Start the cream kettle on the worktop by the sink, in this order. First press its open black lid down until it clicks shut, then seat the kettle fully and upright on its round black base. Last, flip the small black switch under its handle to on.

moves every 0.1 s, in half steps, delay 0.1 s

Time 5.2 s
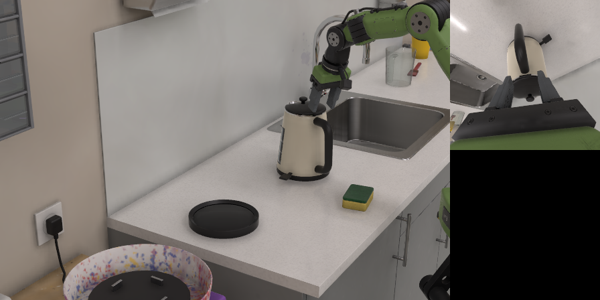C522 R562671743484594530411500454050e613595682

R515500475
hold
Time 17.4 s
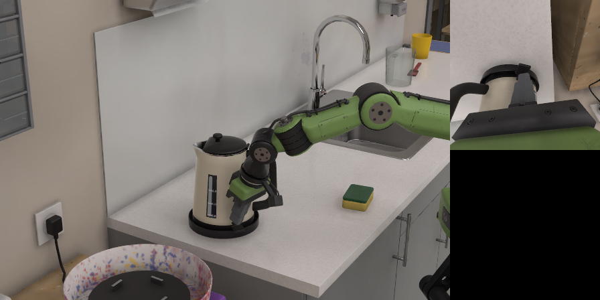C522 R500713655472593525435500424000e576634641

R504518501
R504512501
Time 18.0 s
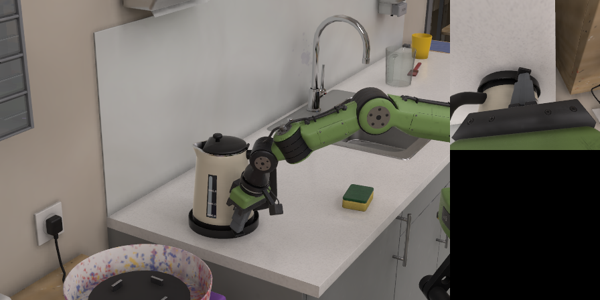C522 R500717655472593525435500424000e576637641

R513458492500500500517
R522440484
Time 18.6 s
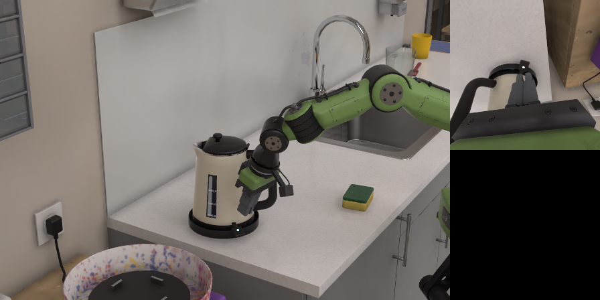C522 R506702650471593525435500424012e582621638

R542430470498500499540
R533446477501500498540
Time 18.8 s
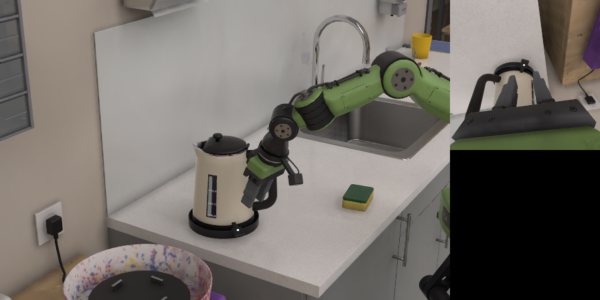C522 R511693646471593524435500424041e587613637

R522462486501500498539
R510480495
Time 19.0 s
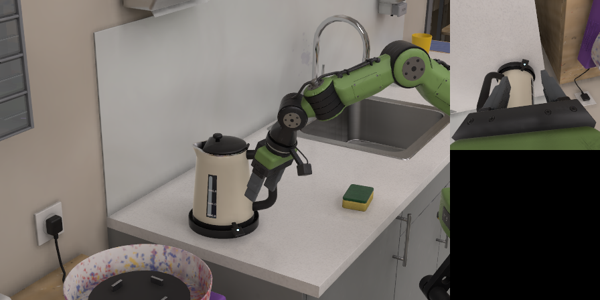C522 R514687643471593524436500424070e590608636

hold
hold
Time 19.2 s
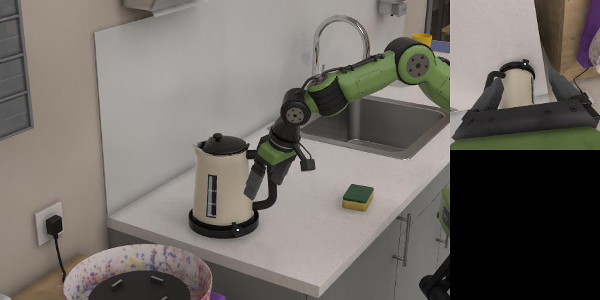C522 R515685642471593524436500424094e591607635

hold
hold
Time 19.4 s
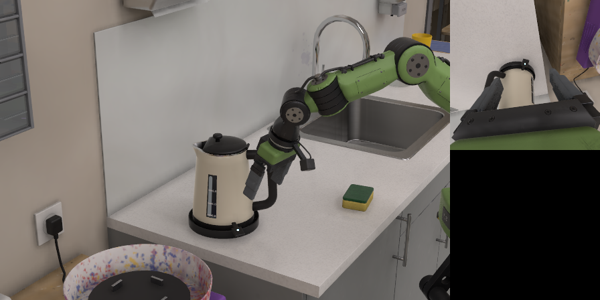C522 R515685642472593524435500424094e591607635

hold
hold
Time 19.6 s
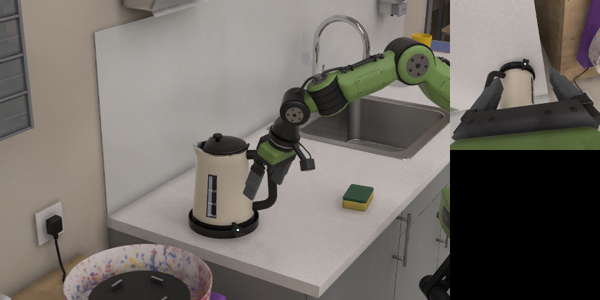C522 R515685642472593524435500424094e591607635

hold
hold
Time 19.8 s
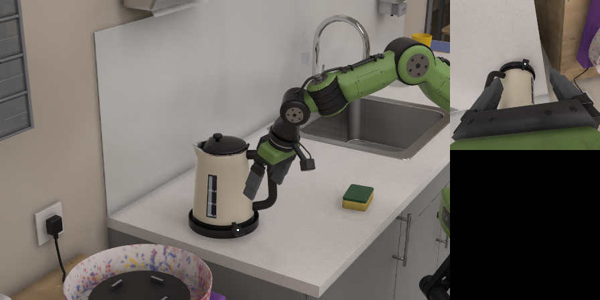C522 R515685642472593524435500424094e591607635

hold
hold
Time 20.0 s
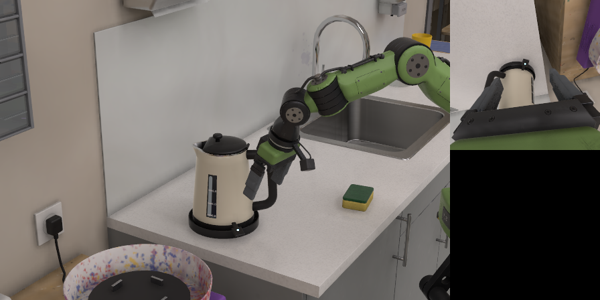C522 R515685642472593524435500424094e591607635

done
